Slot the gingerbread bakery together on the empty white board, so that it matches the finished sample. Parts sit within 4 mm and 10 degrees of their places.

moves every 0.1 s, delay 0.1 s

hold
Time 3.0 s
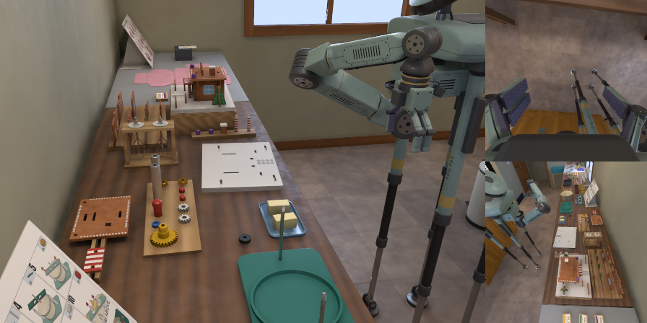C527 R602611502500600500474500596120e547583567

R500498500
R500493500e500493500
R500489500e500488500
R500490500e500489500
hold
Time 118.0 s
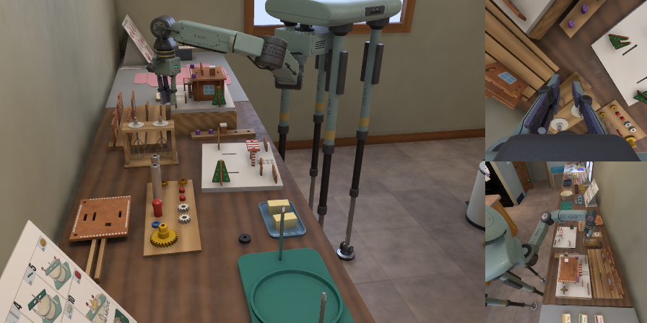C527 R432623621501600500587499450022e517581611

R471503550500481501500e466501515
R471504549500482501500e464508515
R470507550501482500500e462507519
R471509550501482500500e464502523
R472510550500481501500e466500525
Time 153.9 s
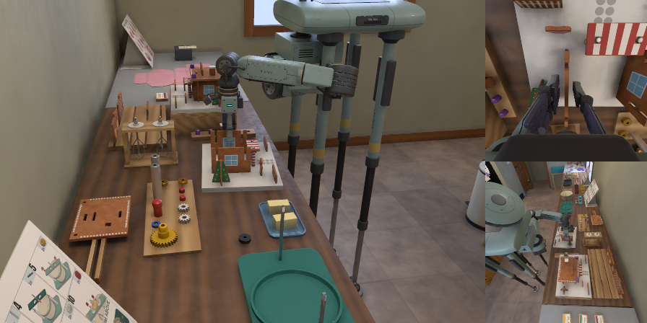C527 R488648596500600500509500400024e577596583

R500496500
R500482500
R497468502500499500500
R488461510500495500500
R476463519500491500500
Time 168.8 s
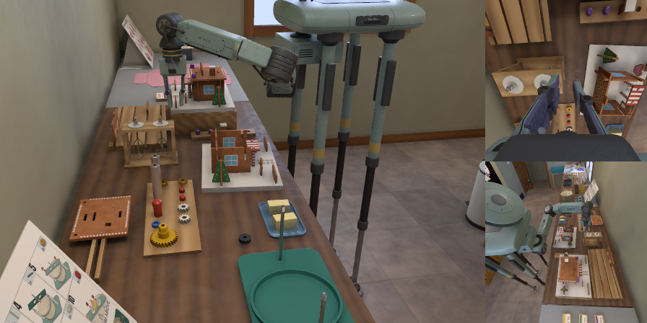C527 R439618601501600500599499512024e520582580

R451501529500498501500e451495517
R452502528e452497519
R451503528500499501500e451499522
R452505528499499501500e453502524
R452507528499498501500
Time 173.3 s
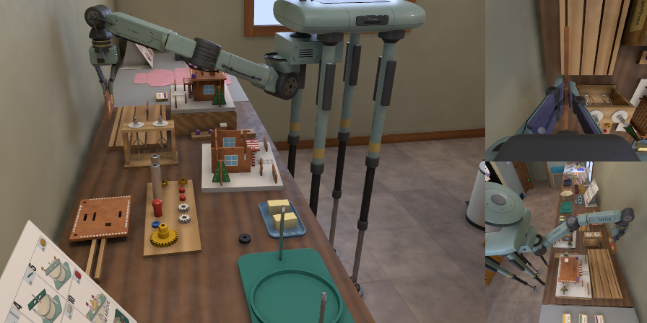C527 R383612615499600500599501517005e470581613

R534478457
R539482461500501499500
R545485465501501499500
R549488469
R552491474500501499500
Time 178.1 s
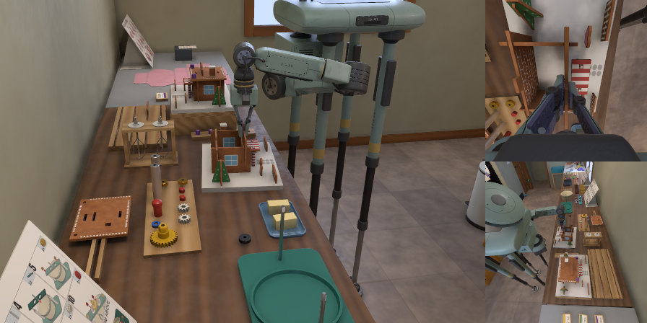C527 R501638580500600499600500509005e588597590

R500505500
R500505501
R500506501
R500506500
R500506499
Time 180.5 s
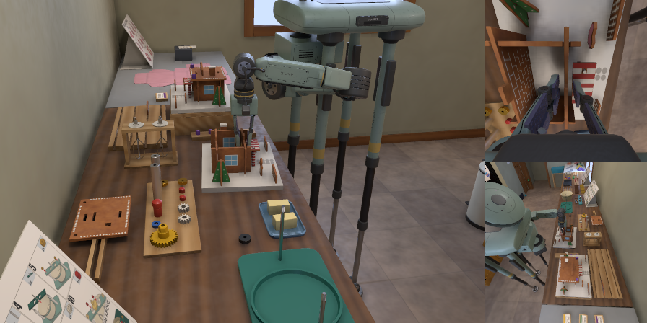C527 R501645580500600499600500509024e589600590

R500482501
R497469504
R488462510
R477465518
R467475527500499499500
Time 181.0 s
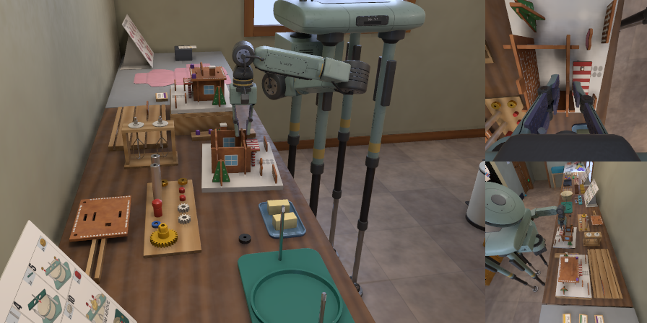C527 R497632583499600499600501509024e584591589

R461484534e461479486
R459490536500499500500e455490481
R458493537e452493482
R458495538e447498482
R459496539501499501500e445498486
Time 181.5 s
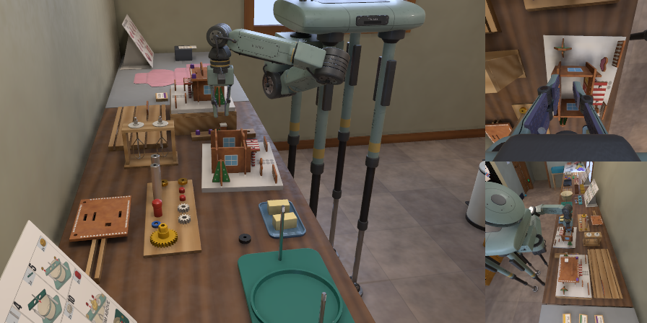C527 R477625600500600498600500510024e560584581

R460497538e442503487
R460498539500499500500e441499493
R461499539500499500500e445492501
R461500540e449486508
R461500542501499501500e443496507
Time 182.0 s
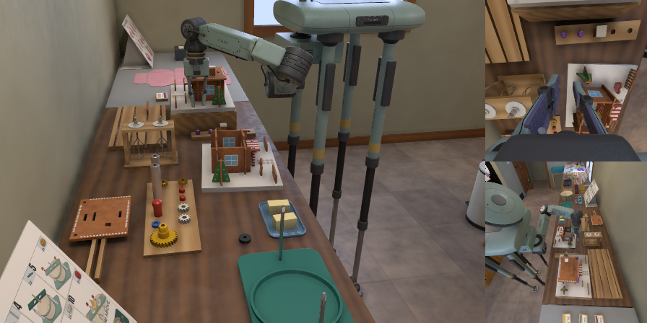C527 R456624620501600499599499512024e531580579

R462501542e443502508
R462502542500499501500e445498514
R463502542500499501500e450492520
R464503543e447503520
R465504543500499501500e448508521
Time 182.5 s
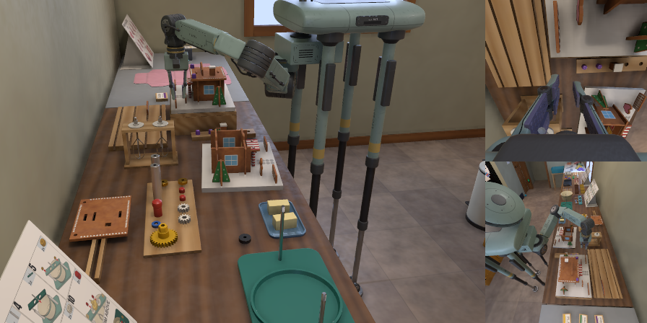C527 R437624642501600499599499513024e501580587

R465506542500499501500e453505525
R466505544e457499531
R466506545500499501500e459499534
R468507545
R468509546501499501500
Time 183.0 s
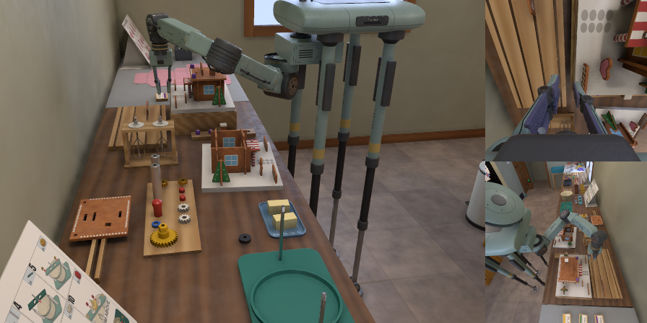C527 R419627665501600499599499515024e478581603

R469511546
R470512546500499501500
R471514545500499501500
R472517546
R474521544501499501500
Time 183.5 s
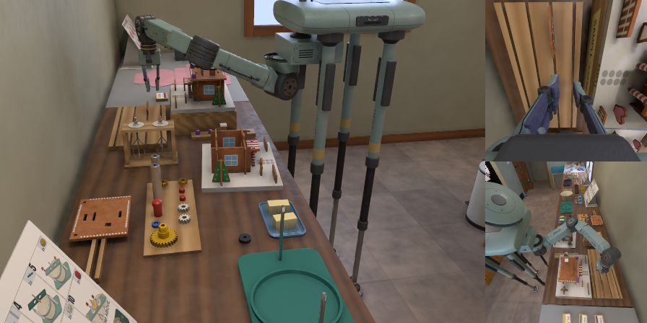C527 R403633689501600499599499517024e461584625

R478525539
R483528530
R489530518
R495525506
R498514501
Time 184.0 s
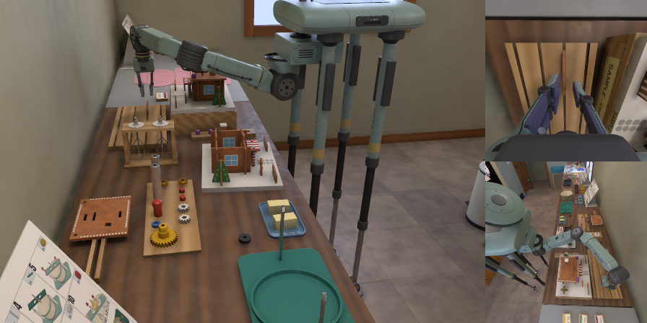C527 R395647705501600499598499517024e454591637

hold
hold
hold
R500500499
hold
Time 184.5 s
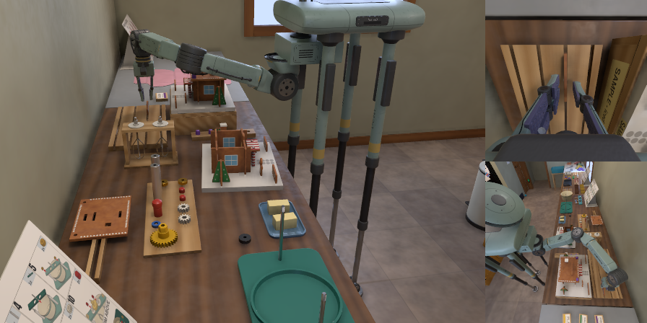C527 R395649705500600500598500517024e454592637

R500500499
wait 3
R500511500500499500500
R500522500
R500526499
R500519500500500501500
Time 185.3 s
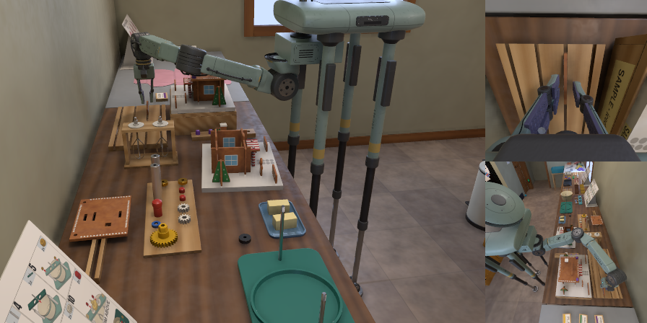C527 R394655704500600500598500518024e453595636

R500511500
hold
hold
R500500500500500500476
hold
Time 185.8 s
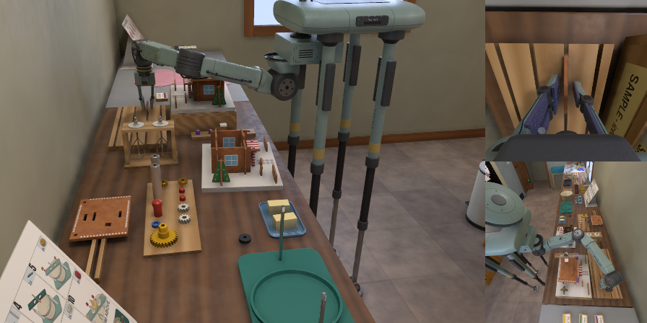C527 R394659704500600499598501518023e453596635

hold
hold
hold
hold
hold
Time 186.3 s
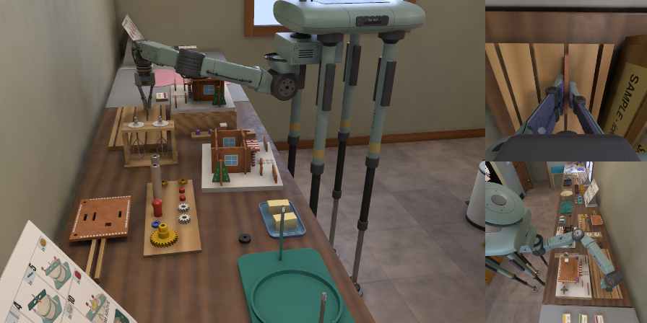C527 R394659704500600499598501518005e453596635

hold
hold
hold
R500486500e500497501
R500471500
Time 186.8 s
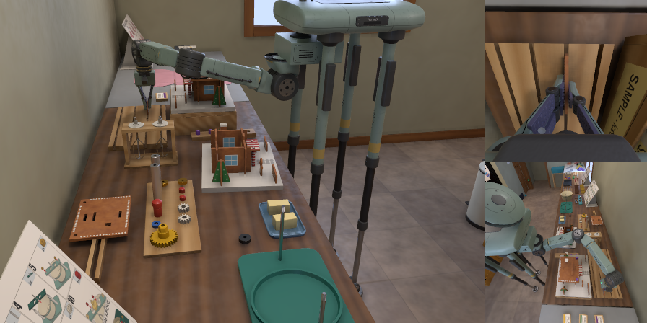C527 R394658704500600499598500518005e453595635

R500457500
R500451500
R500448500
R500448500
R501447501
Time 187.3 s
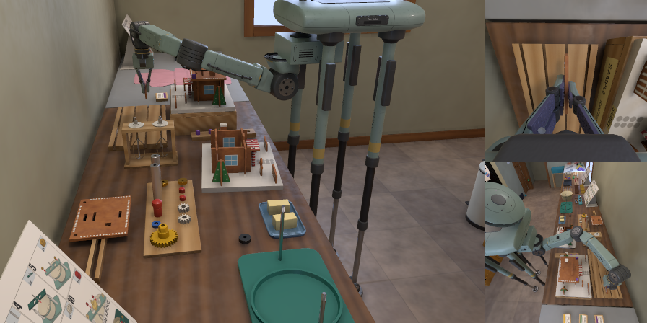C527 R394635704499600500598501518005e456585639

R500446500
R500450500
R500454500
R500472501
R500490500
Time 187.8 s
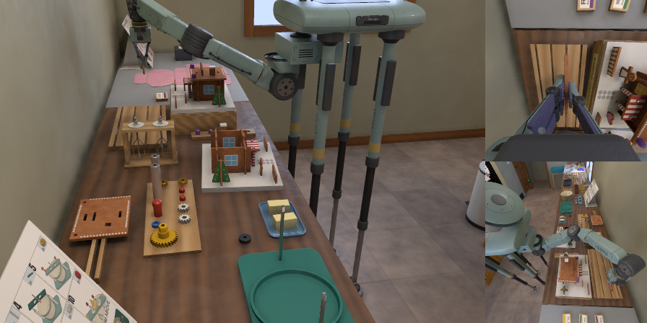C527 R395609704500600500598500518005e458576647

hold
hold
R500500500
B500502500
B500505500
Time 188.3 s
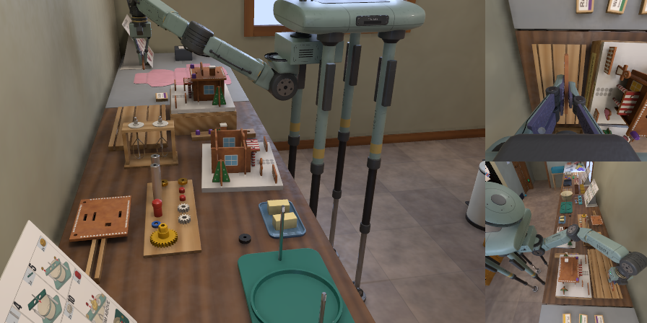C527 R395609704500600499598501518005e459576647

B500508500
B501512500
B501515500
B501519500
B501522501
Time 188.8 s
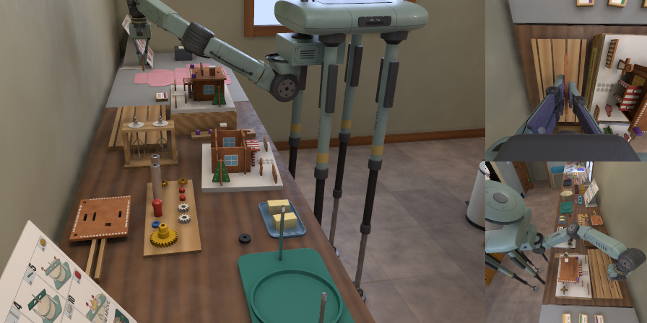C527 R396609698500600499598500518005e460576641

B501525501
B501528501
B501530500
B501533500
B502536500
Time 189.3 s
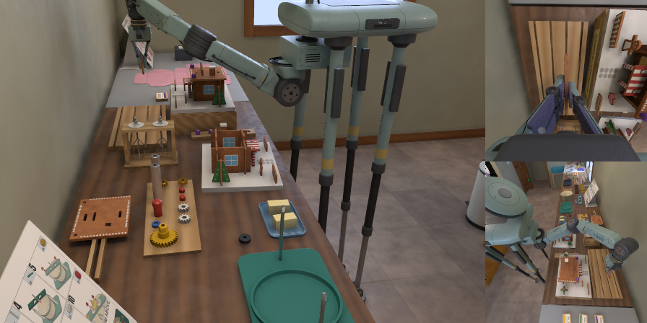C527 R399609683500600499598501518005e463576626

B502538501
B502541501
B501542501
B502544500
B502545500
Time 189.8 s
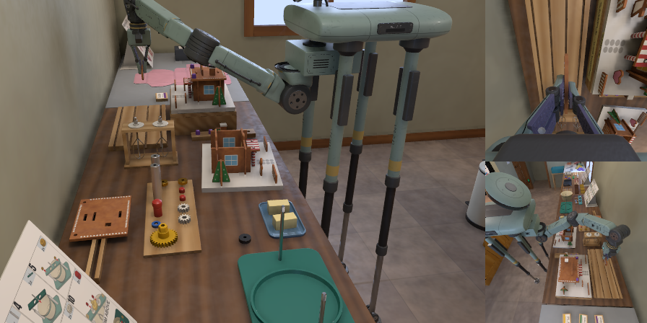C527 R403609662500600499598501519005e467576605

B502546501
B502546501
B502547501
B502547500
B502548501
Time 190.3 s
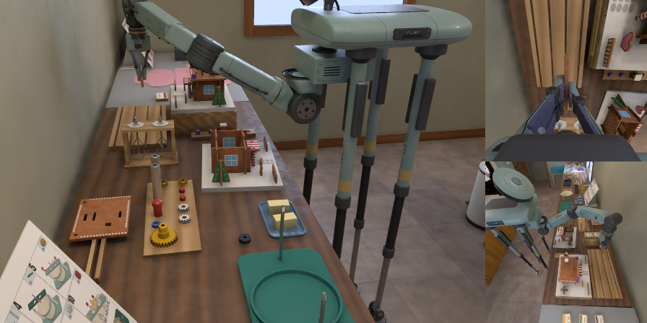C527 R407609638500600499598501519005e472576581

B502547501
B502547501
B502546500
B502546500
B502543501
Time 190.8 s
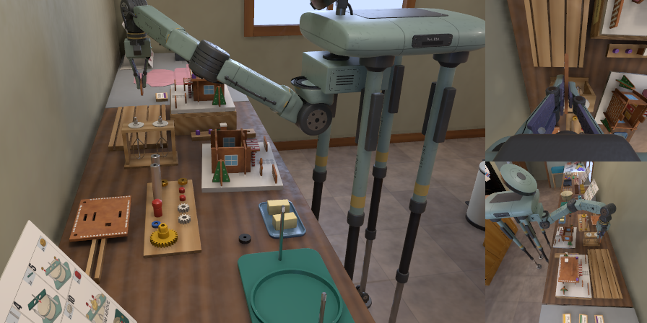C527 R412609613500600500598501519005e477576557

B502542501
B502540501
B501539500
B501537500
B501534500
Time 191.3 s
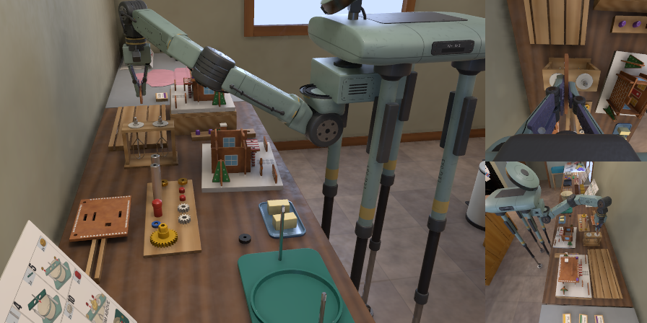C527 R417609593500600500598501519005e481576536

B502530501
B502528501
B501526501
B501523500
B501519500
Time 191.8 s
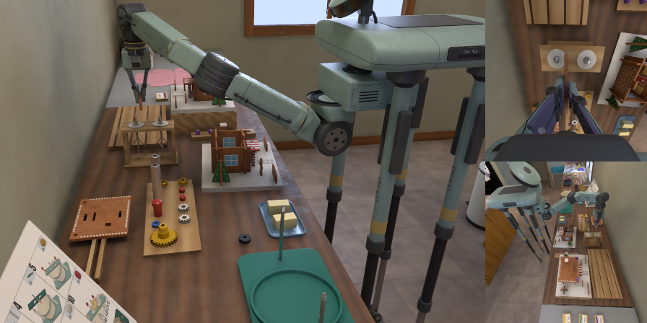C527 R419609578500600500598501519005e484576522

B501515500
B500512500
B500509500
B500506500
hold
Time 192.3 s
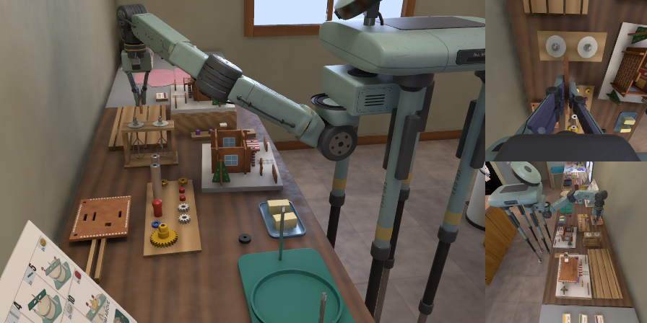C527 R421609573500600500598501519005e485576516

hold
hold
hold
hold
R497502486
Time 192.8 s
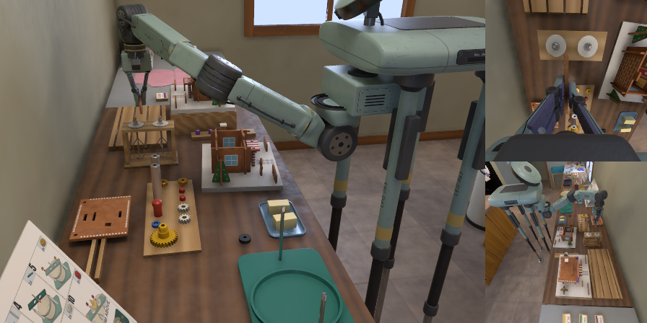C527 R421609573500600499598501519005e485576516

R493505471
R490511457
R488515451
R488518450
R488519450
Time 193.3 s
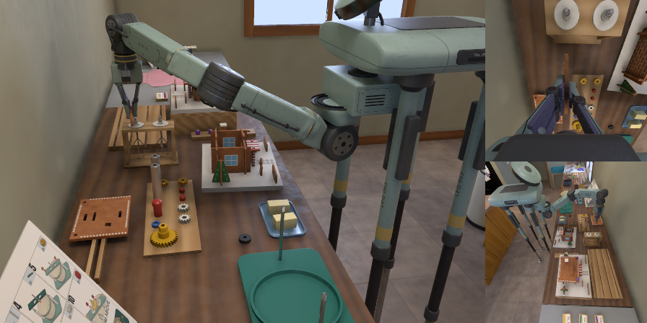C527 R416615552500600500598500519005e487579503

R488521449
R487522448
R488522450
R488523450
R488524450
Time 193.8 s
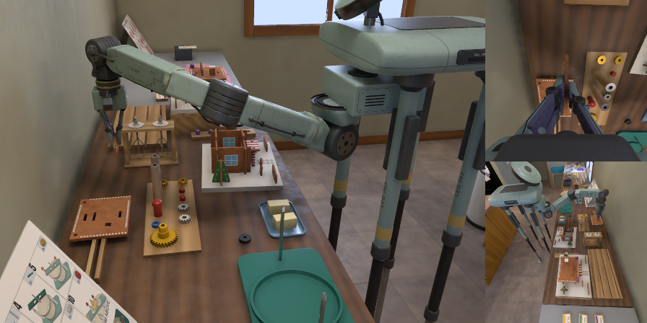C527 R410626525500600500598500519005e490585489

R488525450500501500500
R489526452
R489528453
R490529457
R491530461
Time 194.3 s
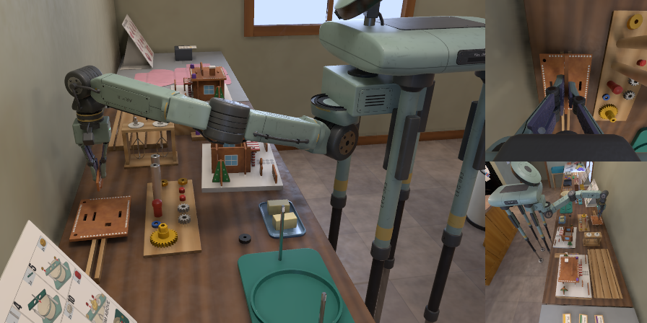C527 R404640501500600500598500518005e491593482

R494529474
R497526487
R498516496
hold
R500499500
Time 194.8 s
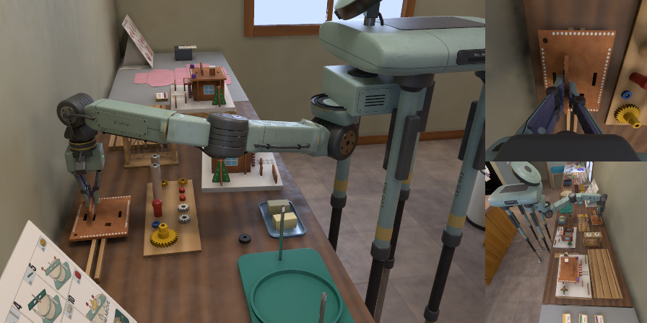C527 R402651493500600500598500518005e491598479

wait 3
R500500501
hold
R500500501
hold
hold
